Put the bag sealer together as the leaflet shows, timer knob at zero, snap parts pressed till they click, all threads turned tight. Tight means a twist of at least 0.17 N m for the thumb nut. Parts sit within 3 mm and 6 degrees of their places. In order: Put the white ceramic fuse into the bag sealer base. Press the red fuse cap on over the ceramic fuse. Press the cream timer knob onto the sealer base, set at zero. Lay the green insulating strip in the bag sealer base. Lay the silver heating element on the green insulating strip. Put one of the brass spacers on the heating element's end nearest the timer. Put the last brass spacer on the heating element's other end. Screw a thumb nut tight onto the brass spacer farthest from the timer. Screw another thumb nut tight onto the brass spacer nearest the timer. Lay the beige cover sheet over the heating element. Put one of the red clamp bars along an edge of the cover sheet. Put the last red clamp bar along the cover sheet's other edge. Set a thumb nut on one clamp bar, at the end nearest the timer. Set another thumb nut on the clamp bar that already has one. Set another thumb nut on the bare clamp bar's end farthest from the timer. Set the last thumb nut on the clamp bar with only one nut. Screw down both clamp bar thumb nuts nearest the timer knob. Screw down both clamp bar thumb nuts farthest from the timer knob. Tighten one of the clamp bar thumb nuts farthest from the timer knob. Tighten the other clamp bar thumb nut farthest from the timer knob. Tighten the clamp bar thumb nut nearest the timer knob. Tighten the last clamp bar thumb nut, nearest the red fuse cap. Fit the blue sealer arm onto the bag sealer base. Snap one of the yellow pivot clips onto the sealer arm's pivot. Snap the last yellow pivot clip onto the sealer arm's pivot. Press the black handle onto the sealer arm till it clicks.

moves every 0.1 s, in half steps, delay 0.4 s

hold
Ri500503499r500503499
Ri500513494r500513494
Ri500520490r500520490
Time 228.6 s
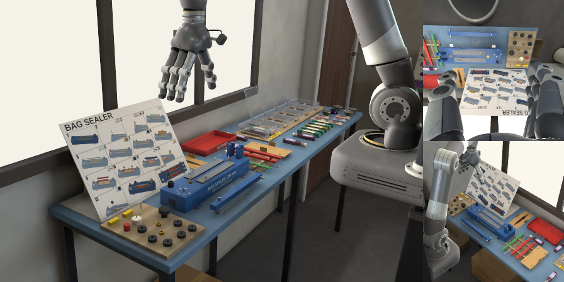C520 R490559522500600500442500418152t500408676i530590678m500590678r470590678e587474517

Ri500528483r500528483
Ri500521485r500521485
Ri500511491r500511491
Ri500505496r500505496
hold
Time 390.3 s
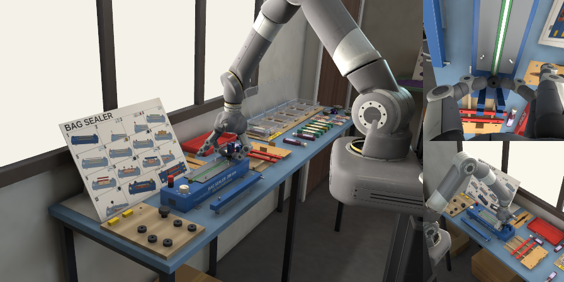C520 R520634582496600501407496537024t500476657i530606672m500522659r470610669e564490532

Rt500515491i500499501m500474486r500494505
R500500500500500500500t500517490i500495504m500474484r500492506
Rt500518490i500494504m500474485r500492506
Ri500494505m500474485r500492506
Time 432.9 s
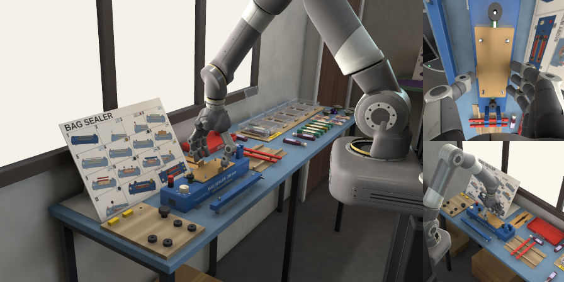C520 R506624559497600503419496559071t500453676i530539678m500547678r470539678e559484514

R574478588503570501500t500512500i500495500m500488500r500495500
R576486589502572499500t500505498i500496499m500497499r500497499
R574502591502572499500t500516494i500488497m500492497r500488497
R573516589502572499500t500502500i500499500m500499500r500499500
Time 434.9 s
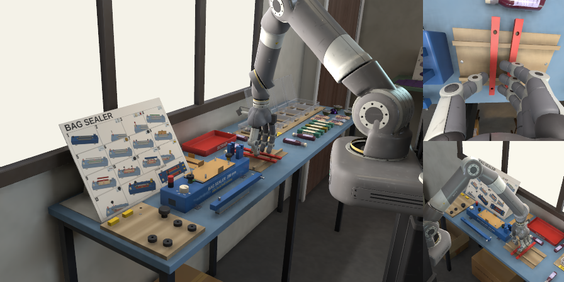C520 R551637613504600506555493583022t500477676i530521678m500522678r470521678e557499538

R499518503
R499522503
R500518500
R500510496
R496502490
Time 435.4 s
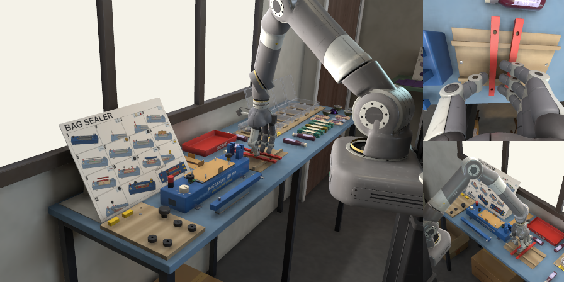C520 R551638613504600506555493583022t500477676i530521678m500522678r470521678e556500539

R493500488
R494500490
R501500494
R509498499
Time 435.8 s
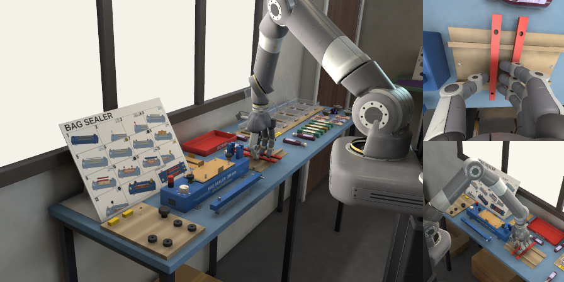C520 R551642613504600506555493583022t500477676i530521678m500522678r470521678e556502540

R510498501
R508500502
R506500501
R504500500
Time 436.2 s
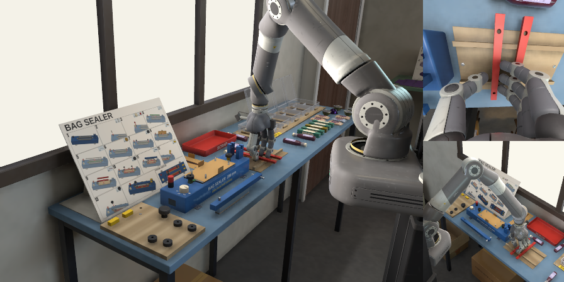C520 R551642611504600506555493583022t500477676i530521678m500522678r470521678e555501539

hold
hold
hold
R500506500
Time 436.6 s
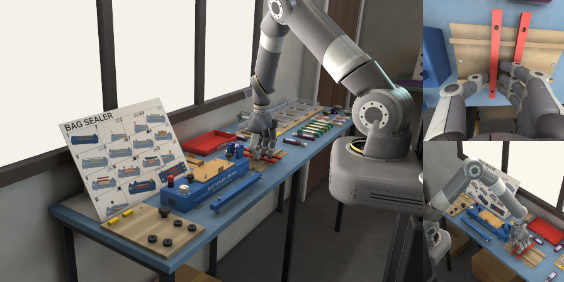C520 R552642611504600506555493583022t500477676i530521678m500522678r470521678e556501540

R501510502t500505500i500496500m500496500r500497500
R501508502i500495500m500495500r500496500
Rt500505500i500495500m500495500r500496500
Rt500505500i500495500m500495500r500496500
Rt500501500i500499500m500495500r500496500
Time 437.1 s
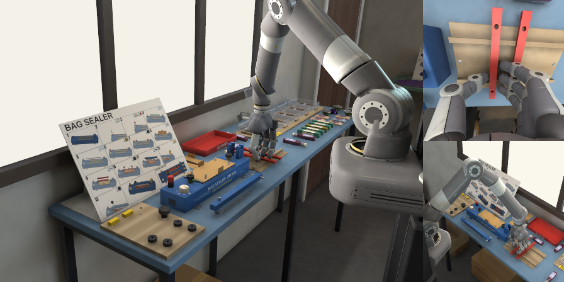C520 R552642611504600506555493583022t500477676i530521678m500522678r470521678e556501540

Rt500505498i500498499m500498499r500499499
Rt500512495i500495498m500495498r500496498
Rt500519491i500491496m500492496r500493496
Rt500519491i500490496m500491496r500491497
R500498500m500490496r500490497
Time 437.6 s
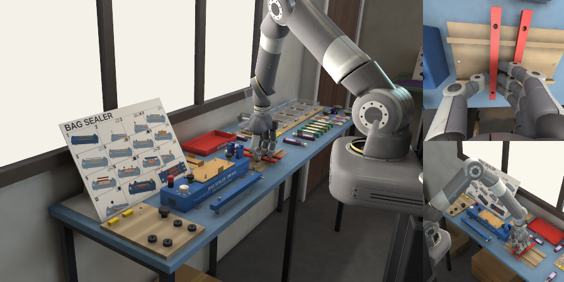C520 R552643611504600506555493583013t500480677i530517678m500517679r470517678e556501540

R500488500i500490496
R500474500
R502454499
R500440500
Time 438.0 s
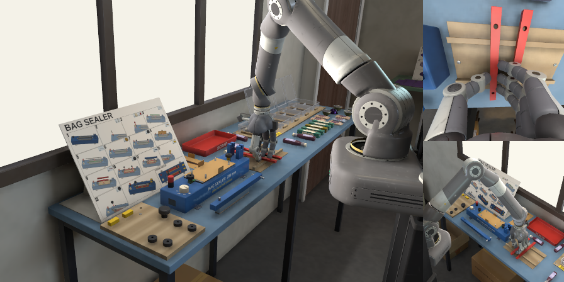C520 R552643611504600506555493583010t500483675i530516678m500517678r470517677e556502540

R500448500
R500466500
R500484500
hold
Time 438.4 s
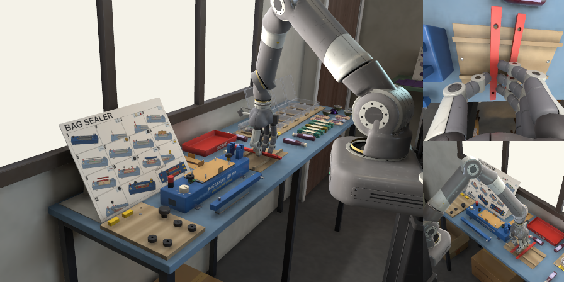C520 R553636611504600506555493583010t500483675i530516678m500517678r470517678e557498538

hold
hold
R500484500
R496468498498504501500
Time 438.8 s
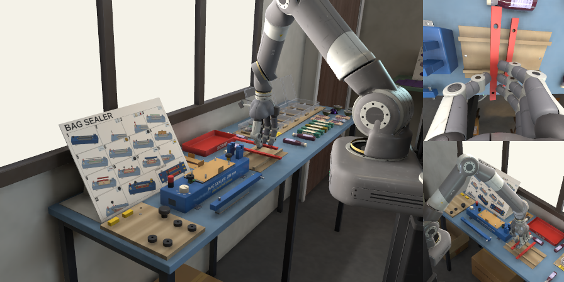C520 R553629611504600506555493583010t500483675i530516678m500517678r470517678e559494534

R482454483500514500500
R463450464500528500500
R438458442500546500500
R422470429500560500500
R414478420499566498500
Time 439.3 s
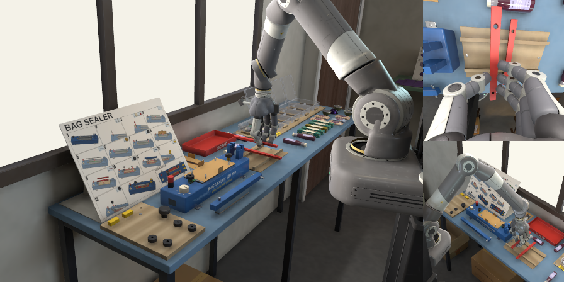C520 R552625611504600506557493582010t500483675i530516678m500517678r470517678e559491530

R413480415499568498500
R413486415500568500500
R413498418500568500500
R413512418499568498500
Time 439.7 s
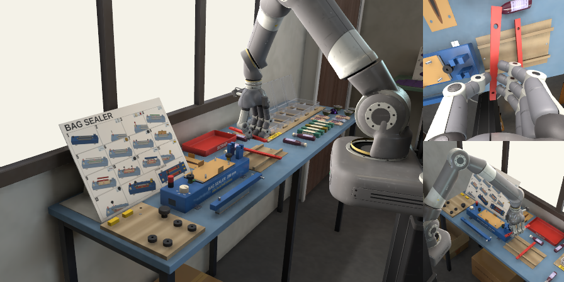C520 R540617600505600505580493560010t500483675i530516678m500517678r470517678e555489519

R413522418497568499500
R414526420498568501500
R420526423500564500500
R432526434500554500500
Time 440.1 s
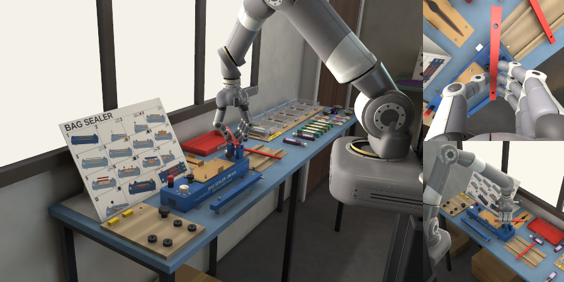C520 R521614581507600501599493512010t500483675i530516678m500517678r470517678e545492502

R447528450501542502500
R471530473501524502500
R492528491t500517493m500489496r500490496
R500518500498500501500
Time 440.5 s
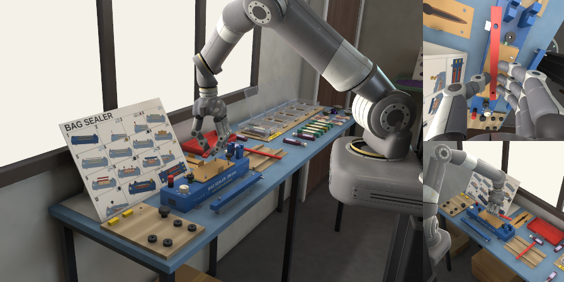C520 R502619563507600497592493462010t500483675i530516678m500517678r470517678e535501488

R501508502
hold
hold
R502506499
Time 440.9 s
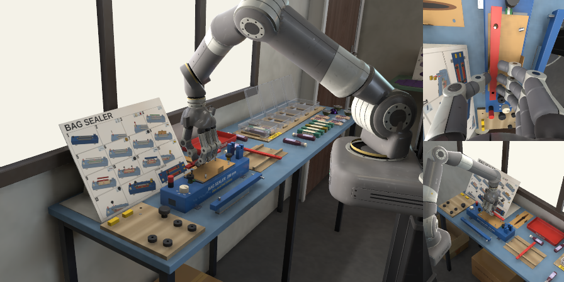C520 R494626556506600497582493444010t500483675i530516678m500517678r470517678e530507483

R501512497
R499516498
R500514500502500499500
R500510500
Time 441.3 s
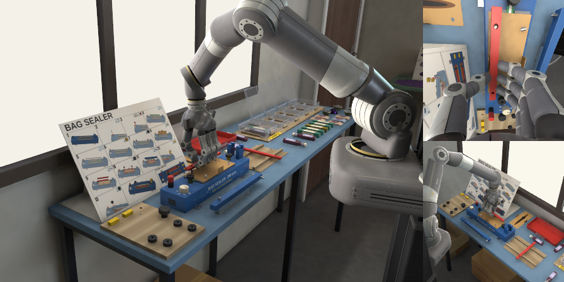C520 R494627556506600496582493444010t500483675i530516678m500516678r470517678e530507484

hold
hold
Rt500513495i500492497m500492497r500492497
Rt500504498i500497499m500497499r500497499
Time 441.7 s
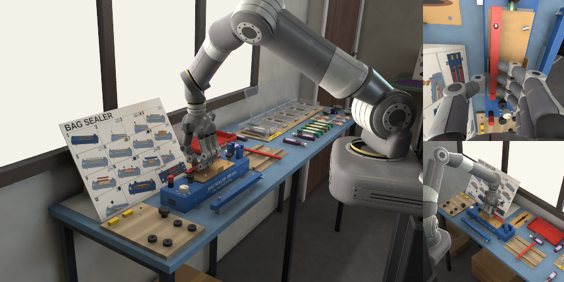C520 R494630556506600496582493444010t500483675i530516678m500516678r470517677e529509483

Rt500499500i500501500m500501500r500501500
Rt500498500i500502500m500502500r500502500
Rt500498500i500504500m500504500r500504500
Rt500497500i500504500m500504500r500504500
Rt500496500r500502500
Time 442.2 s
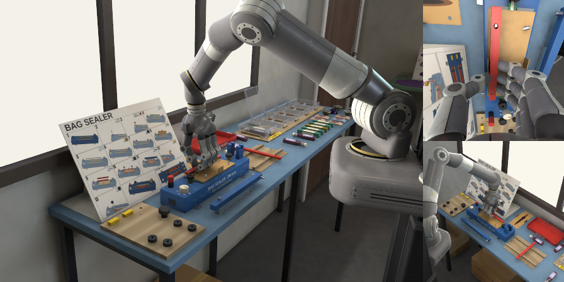C520 R494630556506600496582493444011t500482676i530516678m500517678r470517678e529509483

Ri500502500r500501500
R500498500
R500488500
R503474501500498500500
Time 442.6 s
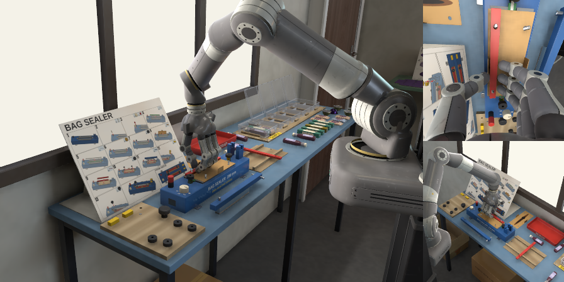C520 R494630556506600496582493444017t500479676i530520678m500520678r470520678e529509483

R511464510500492500500
R522460524500484500500
R546466547500468500500
R567474569500454500500
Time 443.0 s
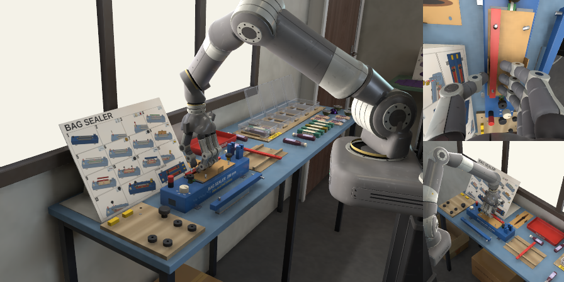C520 R494628556506600496583493444022t500476676i530522678m500522678r470521678e530508483

R579476580498446501500
R584476584499442498500
R584476584499440498500
R584478584500442500500
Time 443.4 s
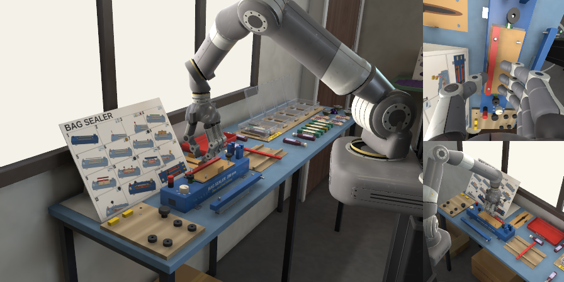C520 R500621561506600498590493456022t500476676i530522678m500522678r470521678e534502487

R585488586500442500500
R585500586500440500500
R586510587500440500500
R585516586502440499500
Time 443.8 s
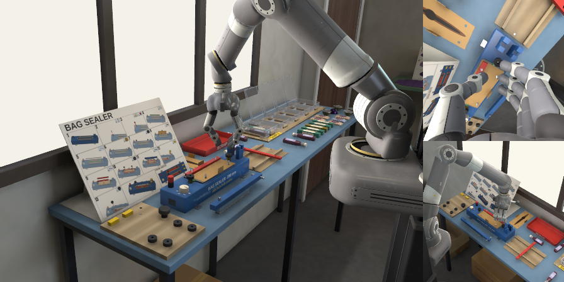C520 R518616579507600500600493499022t500476676i530522678m500522678r470521678e542494501

R585520586503440501500
R583522582501442502500
R574528572500450500500
R558540558500460500500
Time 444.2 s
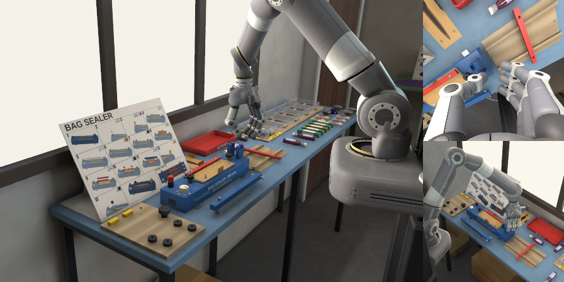C520 R537616599506600502590493543022t500476676i530522678m500522678r470521678e551491517

R533558534503476501500
R513572513503490501500
R501560502
R498540501
